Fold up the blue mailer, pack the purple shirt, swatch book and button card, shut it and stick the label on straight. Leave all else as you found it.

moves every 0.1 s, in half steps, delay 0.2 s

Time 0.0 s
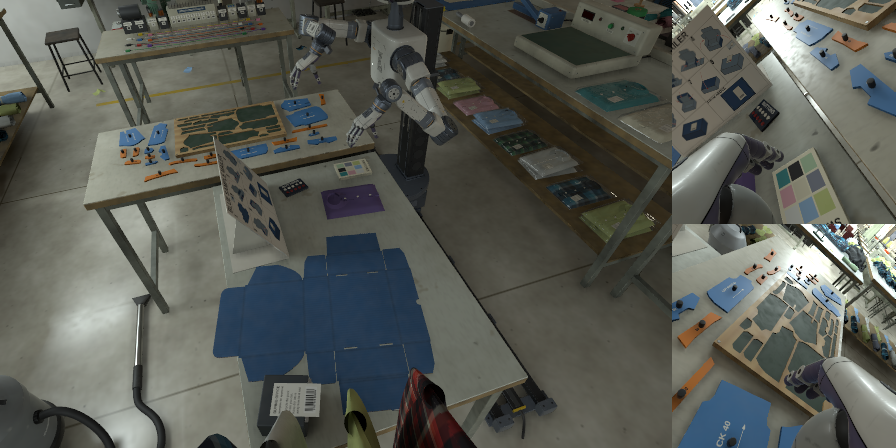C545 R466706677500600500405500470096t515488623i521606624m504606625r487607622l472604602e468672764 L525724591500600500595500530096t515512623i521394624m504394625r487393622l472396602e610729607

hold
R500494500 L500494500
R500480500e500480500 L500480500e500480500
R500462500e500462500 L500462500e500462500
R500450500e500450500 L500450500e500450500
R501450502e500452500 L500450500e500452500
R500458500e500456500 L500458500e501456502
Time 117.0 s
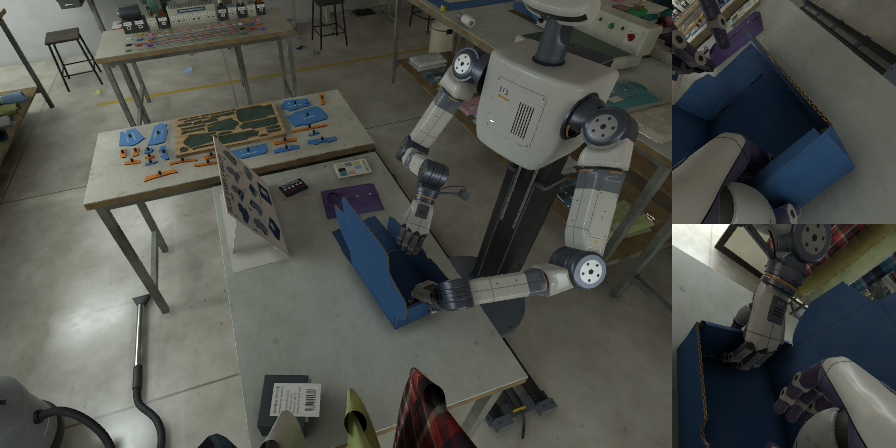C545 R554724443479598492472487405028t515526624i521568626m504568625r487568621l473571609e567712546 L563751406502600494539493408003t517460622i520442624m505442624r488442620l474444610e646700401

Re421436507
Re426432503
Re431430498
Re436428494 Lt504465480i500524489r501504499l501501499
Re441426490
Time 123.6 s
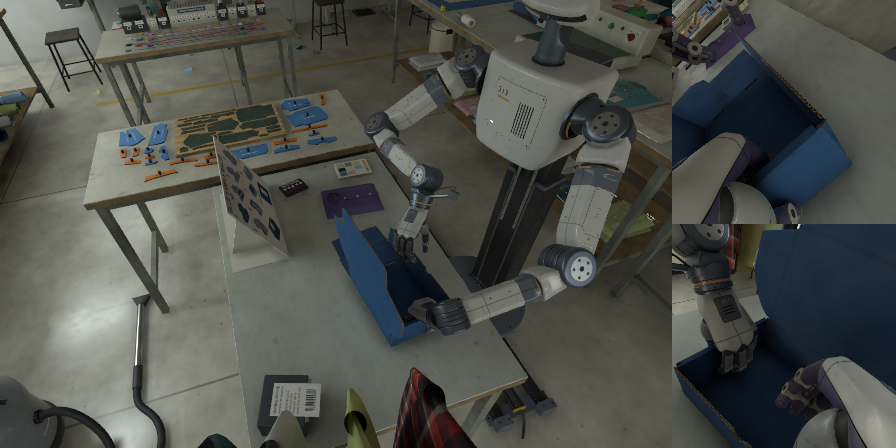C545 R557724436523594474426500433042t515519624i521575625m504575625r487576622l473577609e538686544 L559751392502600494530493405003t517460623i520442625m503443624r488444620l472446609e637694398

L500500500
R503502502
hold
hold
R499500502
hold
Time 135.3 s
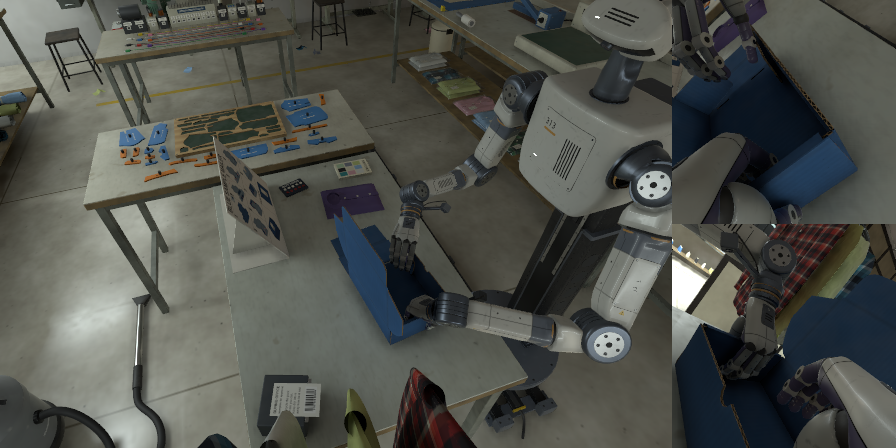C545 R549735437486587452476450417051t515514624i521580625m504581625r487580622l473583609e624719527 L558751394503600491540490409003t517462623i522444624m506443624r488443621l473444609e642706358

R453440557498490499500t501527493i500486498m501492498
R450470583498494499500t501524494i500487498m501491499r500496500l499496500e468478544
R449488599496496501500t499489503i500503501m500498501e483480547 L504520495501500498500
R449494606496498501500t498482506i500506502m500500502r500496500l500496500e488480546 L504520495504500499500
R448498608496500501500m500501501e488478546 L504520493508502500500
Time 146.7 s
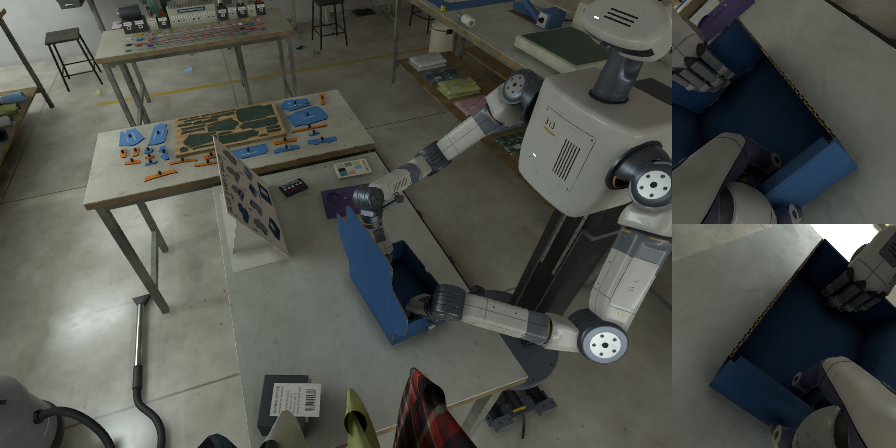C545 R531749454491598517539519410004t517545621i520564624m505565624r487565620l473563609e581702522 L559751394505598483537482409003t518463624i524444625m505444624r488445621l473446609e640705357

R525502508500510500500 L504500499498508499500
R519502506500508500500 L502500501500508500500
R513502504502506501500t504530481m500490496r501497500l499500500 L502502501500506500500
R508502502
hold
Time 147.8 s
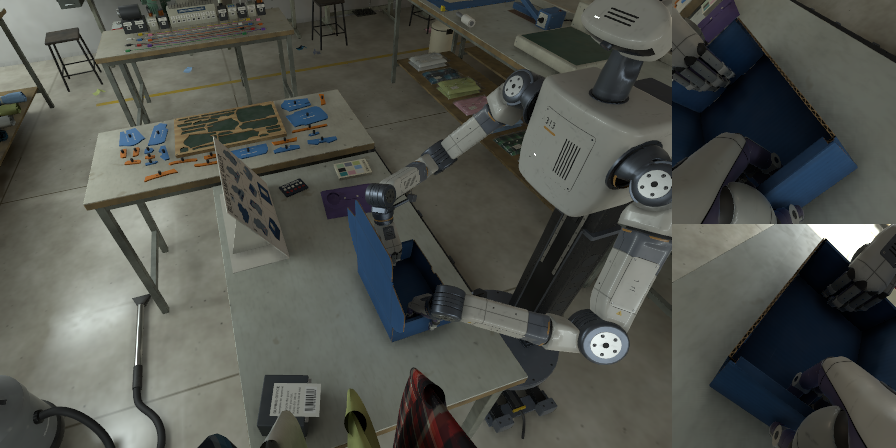C545 R539749456492598518530520407004t517545621i520564624m504564624r488564621l472563609e587705527 L560751393504598482528482406003t518463624i524444625m505444624r488445621l473446609e639704356

Rt504526484i500483494m500492497 Li501498500r500498500
R499500498500502500500t503520489i500486496m500494498r500497500 L502500499
R499500498498502499500t502513494i499491498m500496499r500499500 L502500499502500501500t500501500i501498500m500497500r500497500l500497500
R499500498496500499500t501507497i500495499m500498499 L501498498506500502500t499506500i500493500m500493501r500493500l500493500
R501500496493500496500t500501500i500500499m500499500r500500499 L501498498508498502500t498507500i499492500m499493501r500493500l500492500
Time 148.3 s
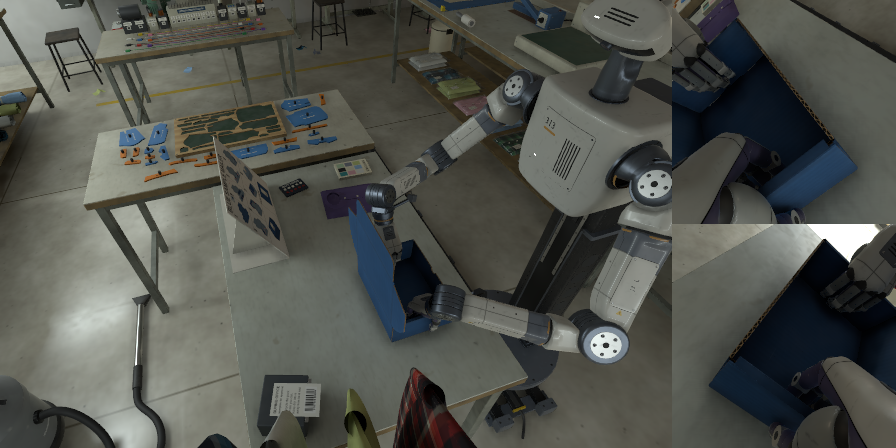C545 R539749456492598518530520407005t517544621i521564624m504564624r488564621l472564609e587705527 L560751394504598482528482406009t518466624i525442625m505442624r488443621l473444609e639704356

R501498496491500495500t500499500i500502500m500502500r500502500l500502500 L499498496508498502500t498507500i498493501m499494501r500492500l499489500
R501496496489500495500t500498500i500504500m500504500r500504500l500504500 L502498494510498501500i497497500
R499492496487500496500t500500499i500502500m500502500r500502500l500502500 L500492494512498502500t499504500i497496500m500495500r500494500l500493500
R499488496489500495500t500498499i500503500m500503500r500503500l500503500 L499484496512498502500l500496500
R501478496491500495500t499485501i500507500m500506500r500506500l500508500 L497470497510498503500t499505500i499495500m500495500r500495501l500495500
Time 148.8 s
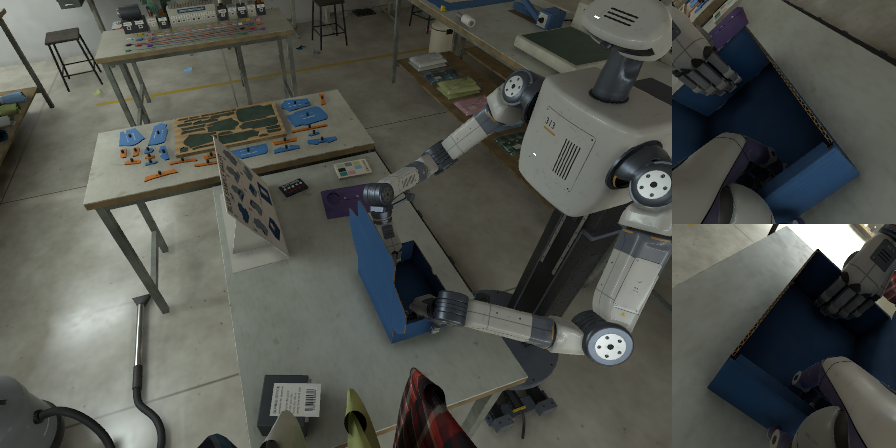C545 R539748455496599511530512405011t517541622i521567624m504567624r487567621l472567609e587705527 L560750393503599489530489405026t516474624i522433625m504433625r488433621l472431609e641704355

R501466498492500498500t498479503i500504501m500504501r500505500 L497456497508498502500
R500452500492500498500i500504501m500504501r500505500l500507500 L496442499506498502500t500504500i500496500m500496500r500496500l500496500
R501438502494502498500 L499428498506496502500
R502430507494504498500t500496500i500502500m500503500r500503501l500503500 L503426497506496502500t500502500i500498500m500497500r500498500l500497500
R503434511494506498500t500498500i500502500m500502500 L507432490506496502500
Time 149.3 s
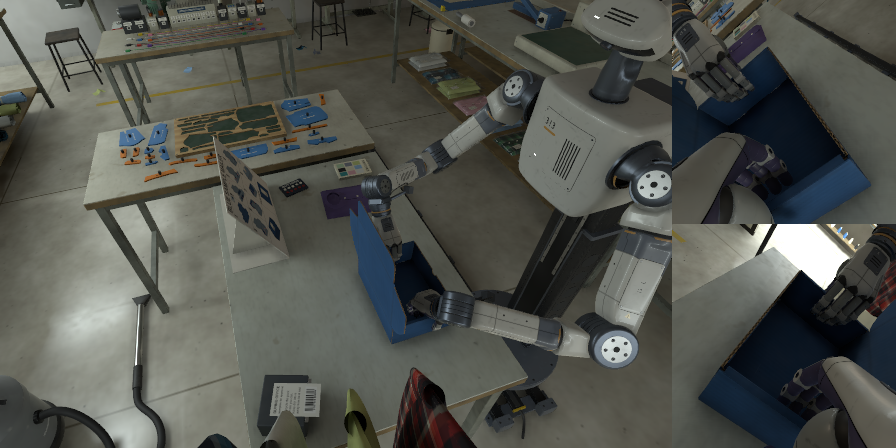C545 R539740454499600503531503405036t515522624i521573625m504573625r487573621l472576609e587705529 L559741393501600497531496405038t515480624i521427625m504427625r488426622l473424609e642703353

R500454521r500501500 L512454481t500501500i500499500l500499500
R496478534 L518480470502498499500
R494496534 L516496469
R497502522 L510502482
hold
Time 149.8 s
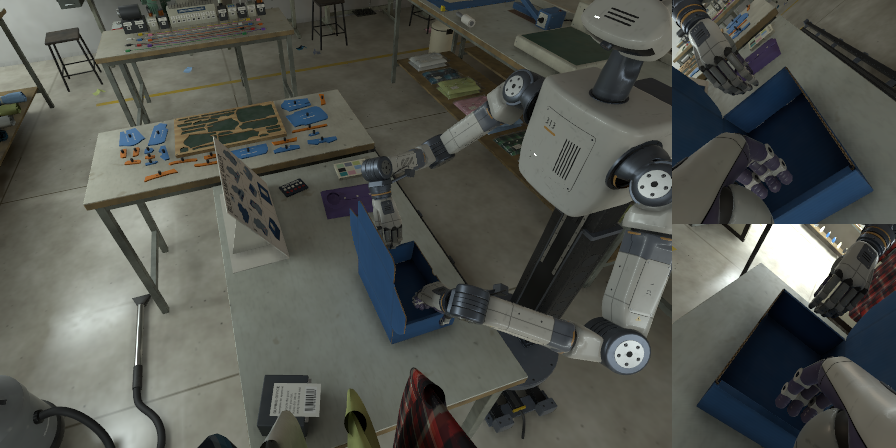C545 R539729459500600500528500404041t515519624i521575625m504575625r487575621l472578609e586703533 L562729388500600500534500406041t515481624i521425625m504425625r488425622l473422609e643700349

R500502500
hold
R501504498 L498504499
R500512494500502500500 L496514493
R500526487 L494524486500502500500
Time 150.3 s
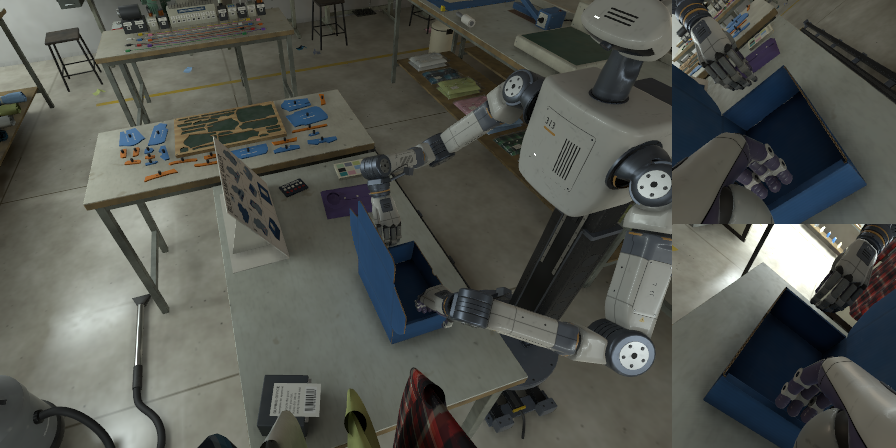C545 R539729460500600500528500404041t515519624i521575625m504575625r487575621l472578609e586702535 L563729387500600500534500406041t515481624i521425625m504425625r488425622l473422609e645700348

R499530489500502500500 L495530488
R499530496 L497528495
R499526502 L501526498
R499530504m499503502 L501530498
R499530504m500504503 L499532496m499499502
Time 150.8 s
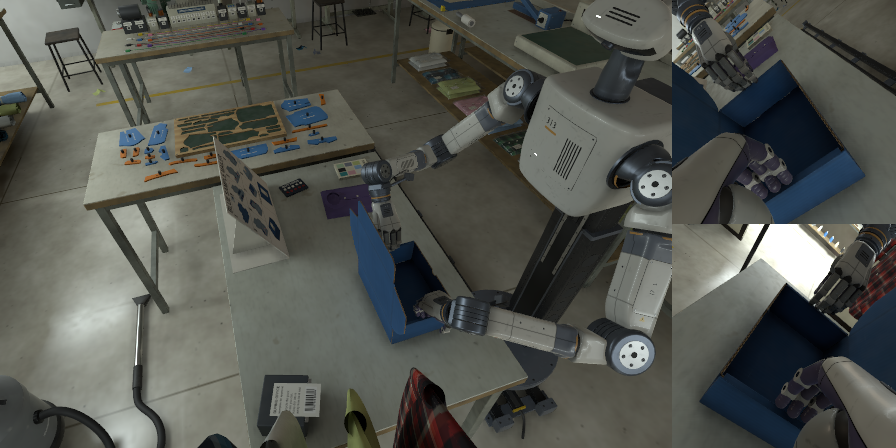C545 R539733458499600499527499404040t515519624i521575625m504572623r487575621l472578609e587703533 L562733385499600501533501406041t515481624i521425625m505426624r488425622l473422609e645700348

R497528503m500505505 Li500499501
Lm499497503
R496526505m500507506 Li501498501
Rm500509506 Lm499496504
Rm500510507 Li501497501
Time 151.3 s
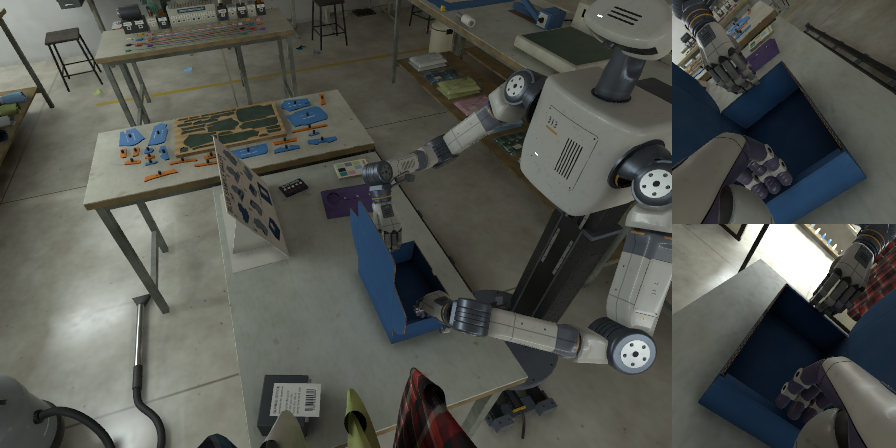C545 R539734458499600498527498404039t515519624i521575625m504570621r487575621l472578609e588704533 L562733386498600502533503406040t515481624i521426625m504427623r488425622l473422609e645700348

Rm500511507
Rm499513508 Lm499495504
Rm499514508 Li501496501
R497520503m499515507 L499522496m499494505
R497506503m499515507e499502496 L499504496
R495492503m500515506 L499486496
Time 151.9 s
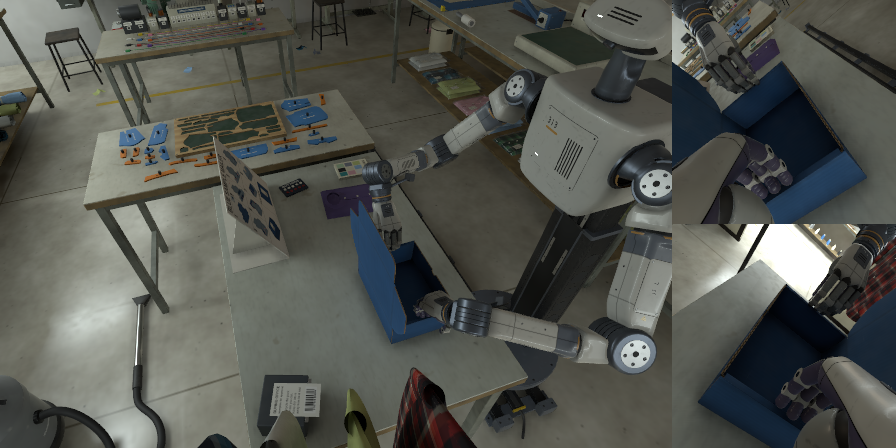C545 R539733458498600497527498404039t515519624i521575625m504571623r487575621l472578609e588704533 L562733386498600502533503406040t515481624i521426625m504426624r488425622l473422609e645700348

R498478499m500515504 L499472498i500501500m500493504
R496470505502502499500t500498500i500501500m500514501r500502500l500501500 L496466520498496499500t500502500i499500499m500494500r500498500l500498500
R492468520498506499500m500497497 L496470555501488502500m501501497
R484478539496510501500t500496500i500504500m500493496r500504500l500504500 L495482591503480505500t500504500i500497499m501501496r500496500l500496500
R477490549494514500500m500493497l500503500 L494492609505476506500i500498500e497536551
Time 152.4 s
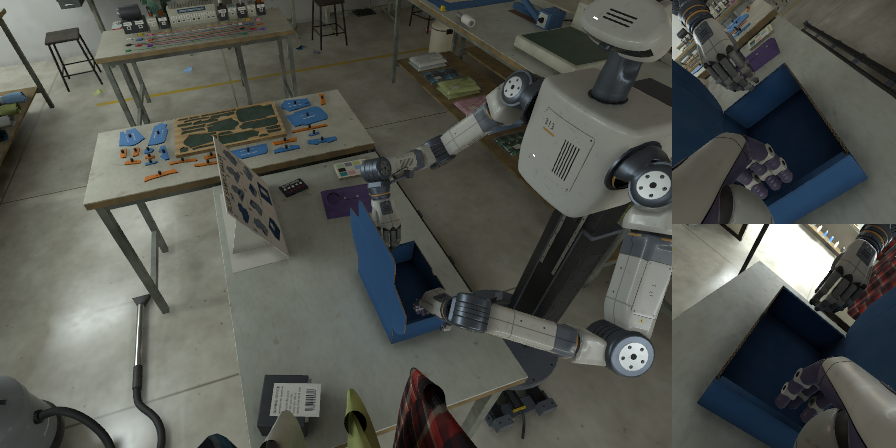C545 R538729459500600500526500404048t515518624i521575625m504587630r487576621l472578609e587703533 L562729386500600501534501406045t515481624i521423626m503420629r488424622l473422609e644699347

R473496554492516500500t500495500i500505500m500499498r500504500l500505500 L490496614506474506500t500505500i500496500m500497499r500495500l500496500
R472496556492516500500t500497500l500503500 L492498615507474504500
R472496556492514500500t500495500i500504500m500504500r500504500l500504500 L493496613506474506500t500505500i500496500m500496500r500495500l500496500
R472496556492514500500m500503500 L494496615506474506500i500497500
R472498556492516500500t500495500i500504500m500504500r500505500l501501500 L493496613506474506500t500505500i500495500m500496500r500496500l501499501
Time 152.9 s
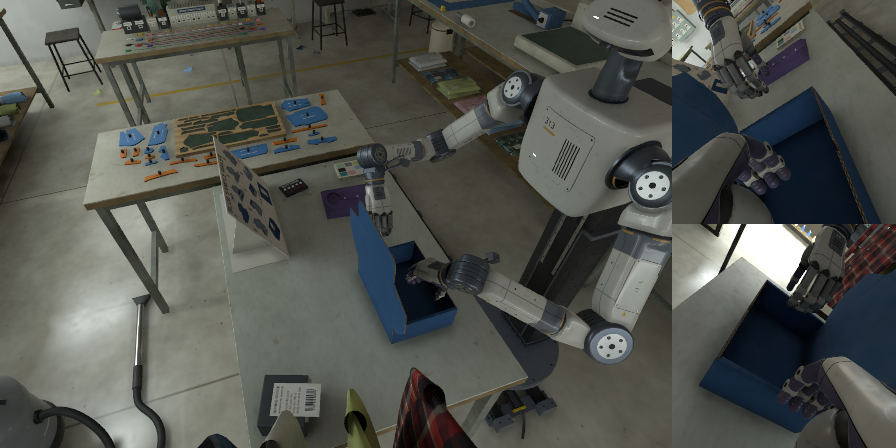C545 R533726470500600494515494401053t515513624i521581625m504581625r487581621l472584609e589702541 L560726410495600504551506414053t515487624i521419625m504419625r488418622l473416609e643707358

R473498554492516500500m500503500l500502500 L490496614506476506500l501500501
R472496556491516501500t500496500i500505500m500504500r500505500l500505499 L492496615506476506500t500505500i500495500m500495500r500496500l500495499e485518564
R475496555492514500500t500497500 L492496615506474506500t500503500i500497500l499496499e473504542
R472496556494516500500t500495500i500505500m500505500r500504500l500505499 L492496615506474506500t500504500i500496500m500495500r500495500l499494498e460494529
R473496554494516500500r500503500 L491496612506474506500r500497500e461496545
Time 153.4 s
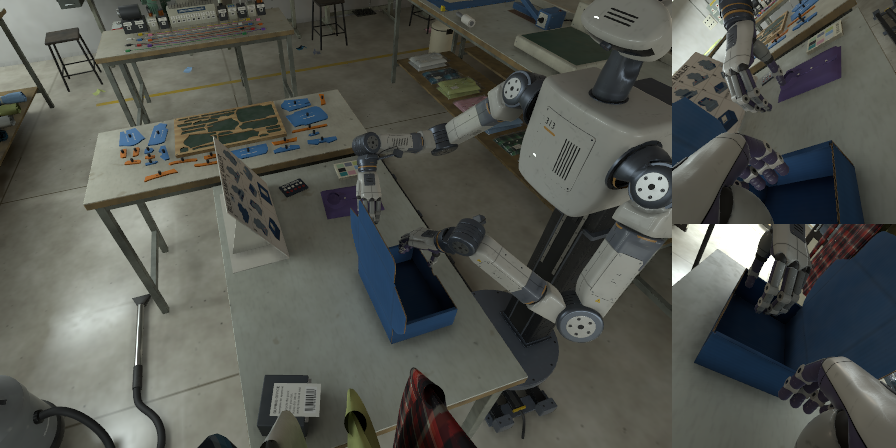C545 R526725483499599487503487401064t515507624i521586625m504586625r487587621l473588609e593700548 L557725439490599508568513428065t515493624i521413625m504414625r488413622l473413610e640714376

R473498554492516500500t500495500i500504500m500505500r500505500l500503499 L492496615506474506500t500505500i500496500m500496500r500496500l500496499e477506577
R474496557491514501500l500502499 L494498615506474506500r500497500e489512597
R480498546494512500500 L497498593506480506500e491506577
R489498524 L497498549
hold
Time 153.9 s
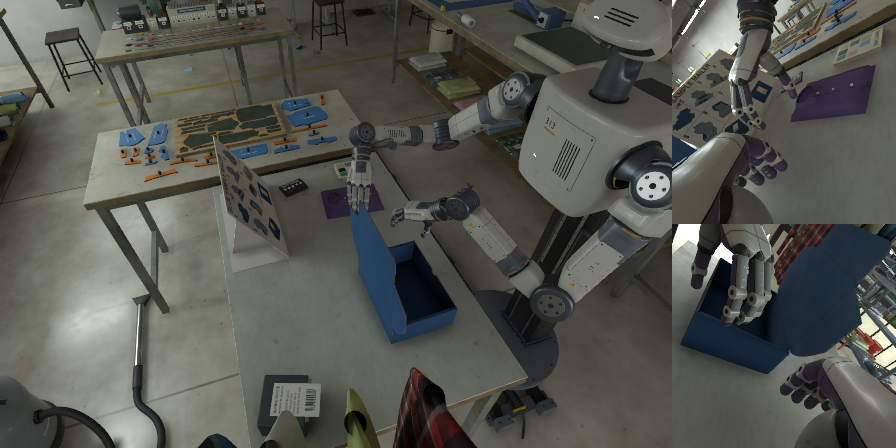C545 R520724496497598480490480403077t515501624i521592626m504593625r487593621l473594607e596698553 L555724467483598510581520445076t515499624i521408625m504408625r488407622l472406607e632714391

L499500496500500500500
R501500498l500499500
hold
Rl500501500
hold
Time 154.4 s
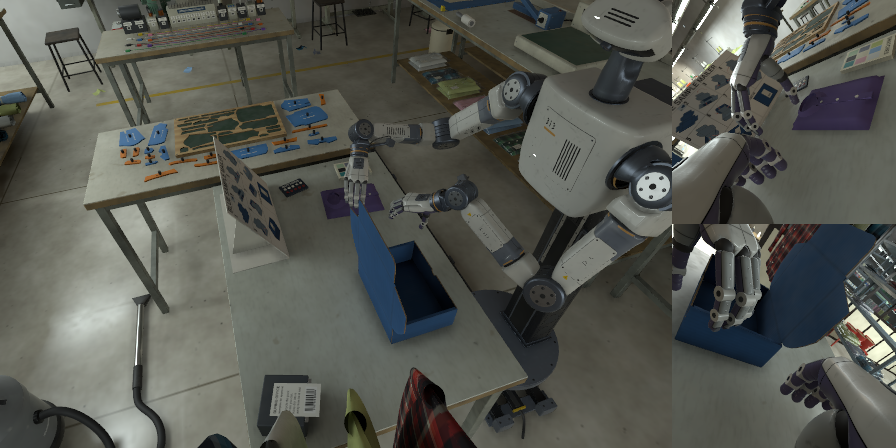C545 R518723499496598479487479403078t515500624i521593626m504593625r487594621l473594607e596698553 L555723472481598510583522449078t515500624i521407625m504407625r488406622l472405607e631714396

R500500500
hold
hold
hold
B500497500
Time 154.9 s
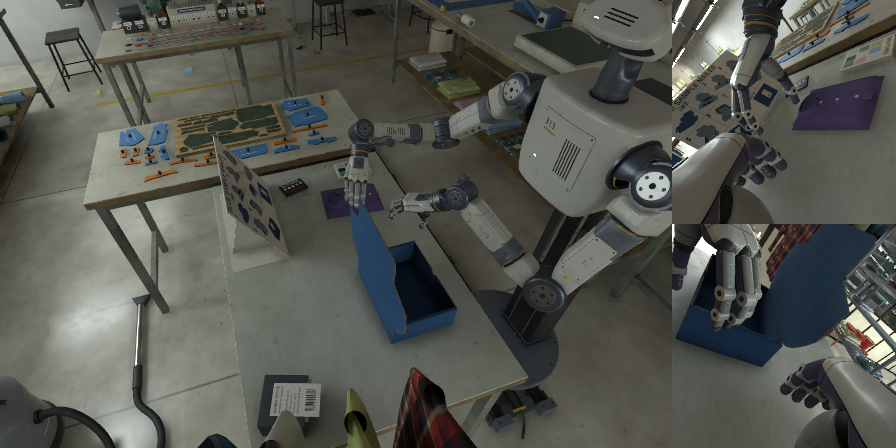C545 R518723499496598479487479403078t515500624i521593626m504593625r487594621l473595607e596698553 L555723473481598510583522449078t515500624i521407625m504407625r488406622l472405607e631714395

R500500500 B500490500
B500478500
B500466500
B500455500
L498502508 B500447500
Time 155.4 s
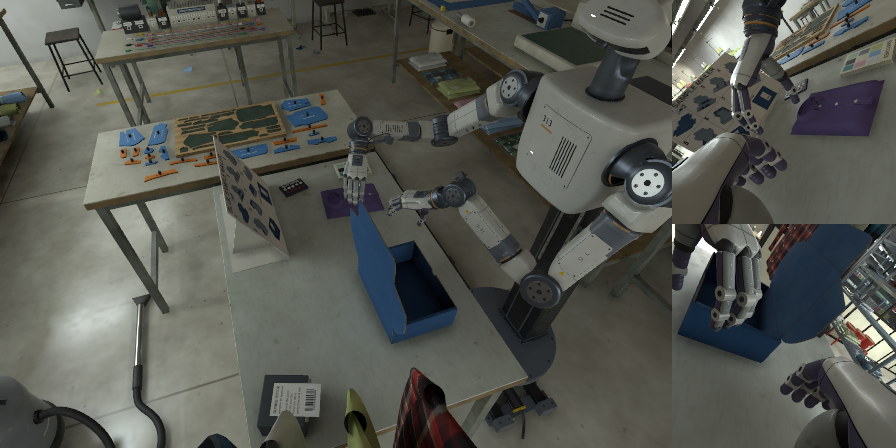C545 R517723504496598480487479403078t515500624i521593626m504593625r487594621l473595607e595698557 L553723477481598511583522449078t515500624i521407625m504407625r488406622l472405607e630714399

B500440501
B500435501
B500432500
B499432500
B499433500
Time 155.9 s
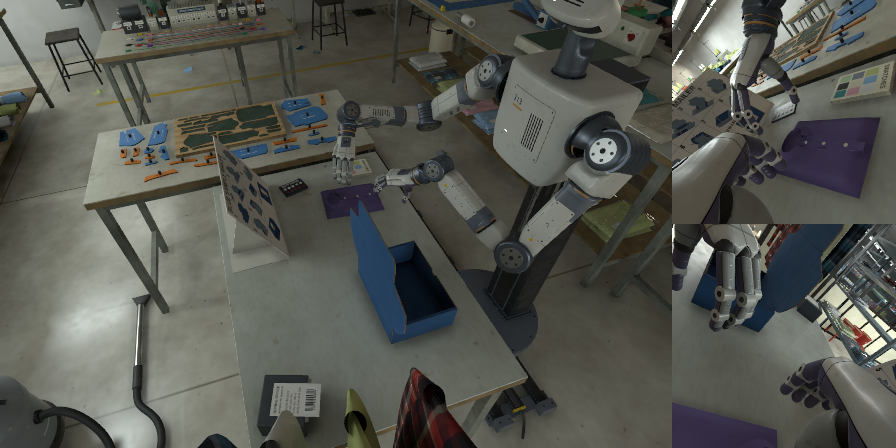C545 R508723533496598479487479403078t515500624i521593626m504593625r487594621l473595607e586698584 L544723507481598510583522449078t515500624i521407625m504407625r488406622l472405607e622714427

B500436501
B500442500
B500449500
B500459500
B500468501
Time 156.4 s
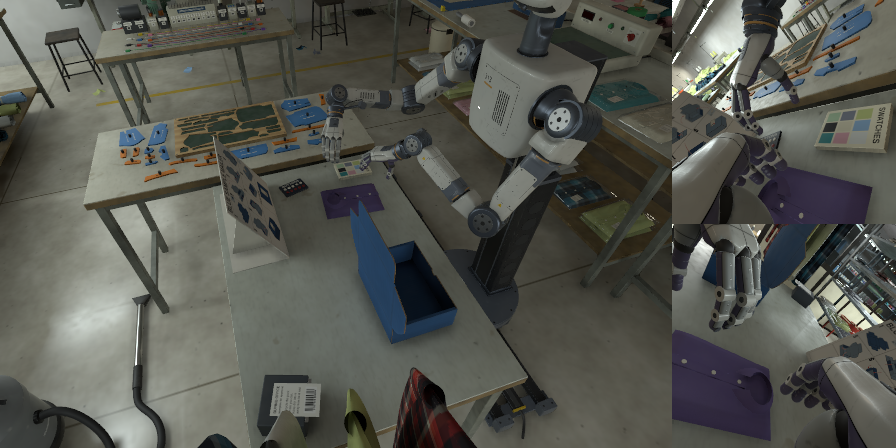C545 R499723563496598479487479403078t515500624i521593626m504593625r487594621l473595607e576698617 L535723537481598510584521449078t515500624i521407625m504407625r488406622l472405607e612714459

B500480500
B500492500
hold
hold
hold
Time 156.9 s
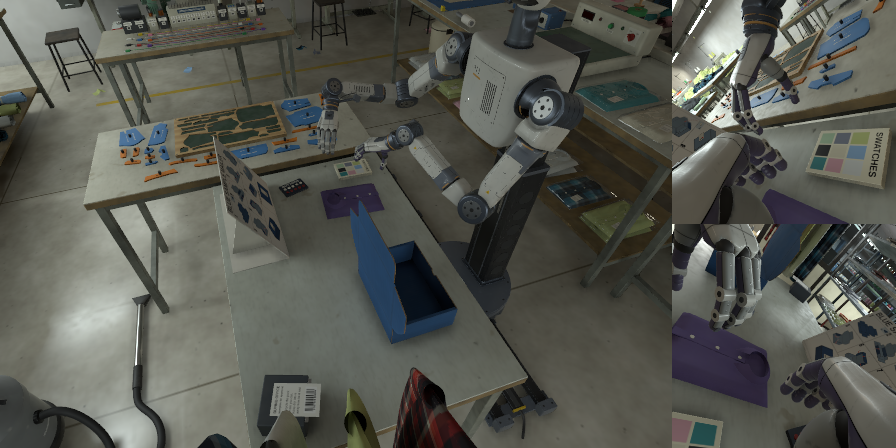C545 R494724577496598479487479403078t515500624i521593626m504593625r487594621l473595607e572698631 L530723551481598510584521449078t515500624i521407625m504407625r488406622l472405607e607714473

hold
hold
R483504466t500497500i500503500m500503500r500502500l500502499 L499514502t500503500i500497500m500497500r500497500l500498499 B500500500
R467508429t500495500i500506500m500505500r500505500l500504498 L500526500t500505500i500494500m500494500r500495500l500496498
R459512404m500505500 L501536498r500495500
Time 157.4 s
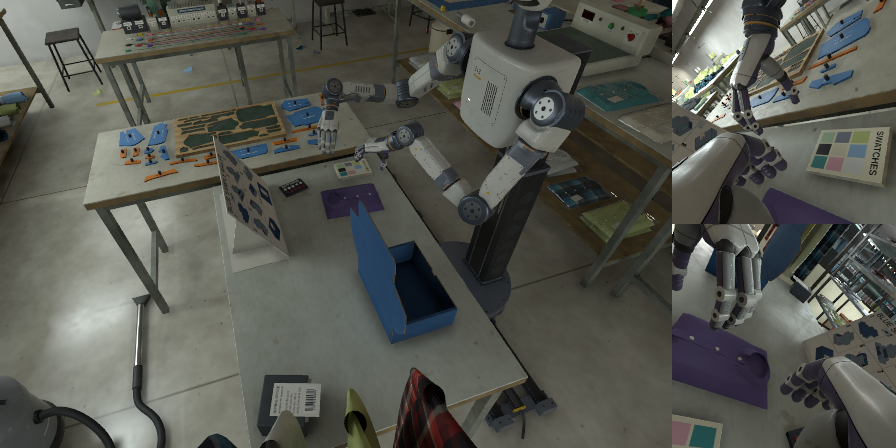C545 R494723576496598479487479403078t515500624i521593626m504593625r487594621l473596607e572698631 L531723550481598510584522449078t515500624i521407625m504407625r488406622l472405607e607714473

R456512407t500495500i500505500m500505500r500505500l499505498 L499534497t500504500i500496500m500495500r500495500l500497499
R457512409m500504500r500504500 L499534502t500504500i500497500m500496500r500496500l500498499
R458510412t501495499i500504499m500505500r500505500l499505497 L499534504t500505499i500496500m500495500r500495500l500496498
R459510408 L501534503i500496499m500496500
R459512408t500496499i500504499m500504500r500504500l500503498 L499532502t501504499i500496499m500495500r500496500l500496498
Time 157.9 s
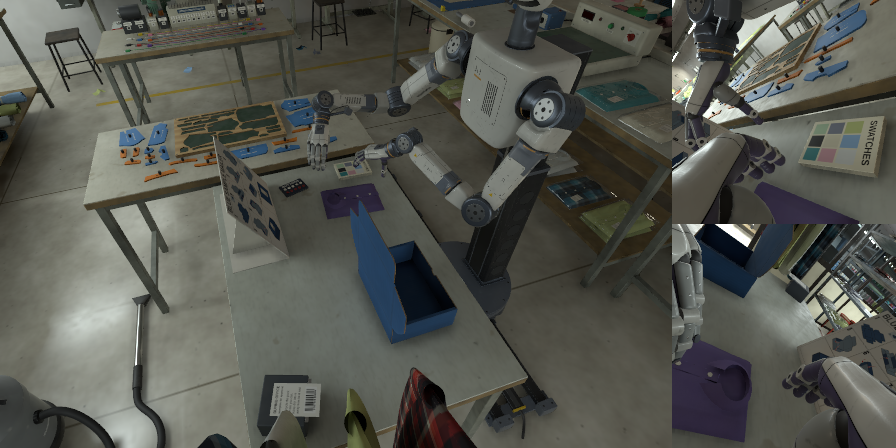C545 R484726555497598479487479403094t514492624i522601625m504601625r487602622l472600604e561699617 L531731550481598510584521449094t514508624i521399625m504399625r487398622l472400605e610715472

R466516406l500501500 L499530502m500497500
R475522404t500498500m500502500r500502500 L499524502
R490530398l500501500 L502514501
R501536396
R510542392
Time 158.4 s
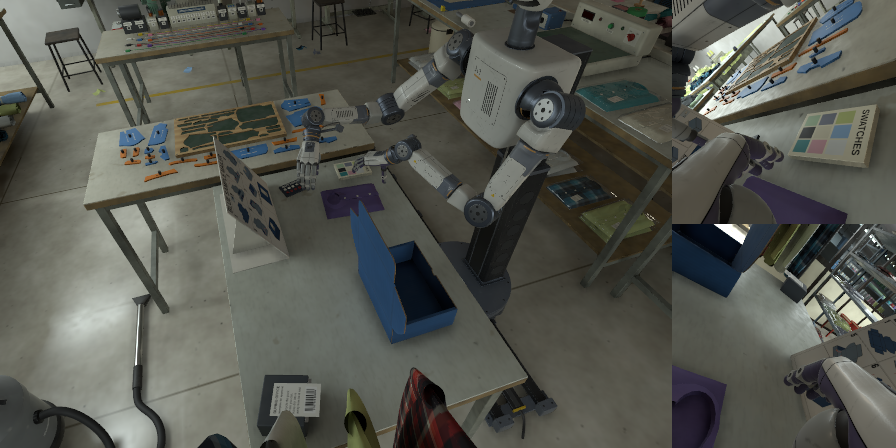C545 R476730532497598479488479403096t515487623i522605624m504606625r487607621l472604603e552697599 L530738551481598510584521449096t515512623i521394624m504394625r487394622l472396602e612716472

R512544399 L500502500
R511546432 L497518501
R508546473 L496534501
R506544500 L494542500
R507540504 L494540500
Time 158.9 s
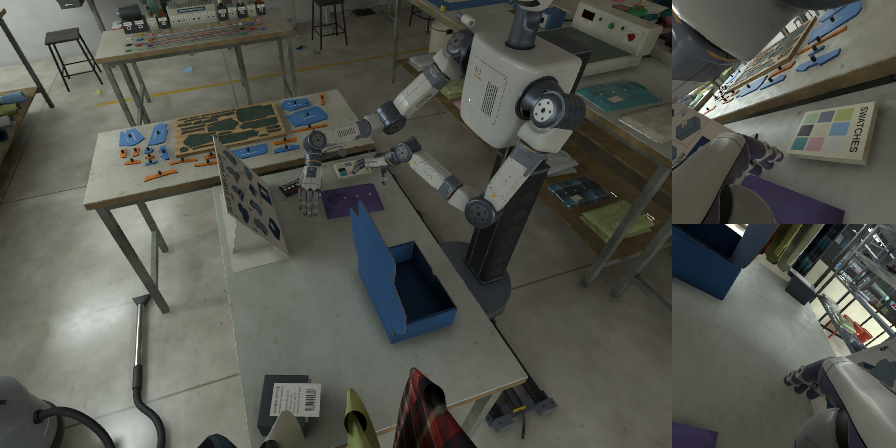C545 R478741510497598480488479403096t515488623i522605624m504606625r487607621l472604603e550698583 L530741550481598510584521449096t515512623i521394624m504394625r487394622l472396602e613716472

R511524504 L489526496
R516510501 L485512495
R520502504 L480500496
R520500508 L485500495500504500500
R518500529500494500500 L503498478500516500500
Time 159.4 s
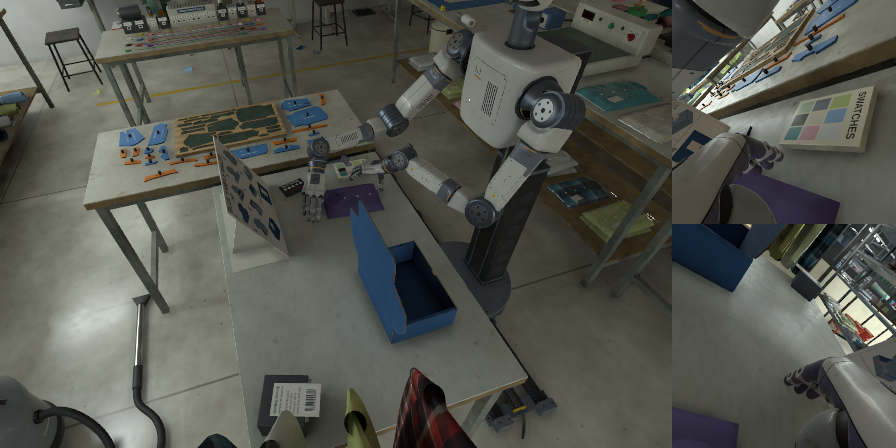C545 R481747510496598479487479403096t515488623i522605624m504606625r487607621l472604603e553700583 L528747550481598510584521449096t515512623i521394624m504394625r487394622l472396602e613716472

R518502551500488500500 L521500458500530500500t497498500
R522502563501484498500t505497500 L530500442500540500500t495496501
R530502566501484498500t507497500 L528500437500544500500t493495501
R539502562501486498500t509497500 L521500439500546500500t493494502
R544502560499486497500t510498500 L514500440500546500500t492493502
